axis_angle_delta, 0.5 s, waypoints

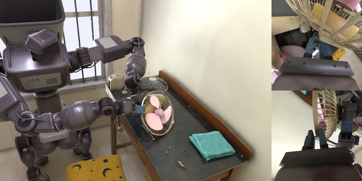R 607 427 965, 8 95 -30, -73 -15 -66, 16. L 498 511 874, 51 27 -82, 60 -80 10, 22. Camera 1351 63 1591, -77 35 -53, 39 92 4

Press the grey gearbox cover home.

right position: 0.0 0.1 -0.1; rotation: -0.29 -0.87 0.39 0.4; gripper: 1.3
left position: 0.3 0.2 -0.2; rotation: 0.40 -0.27 0.88 0.1; gripper: 2.2
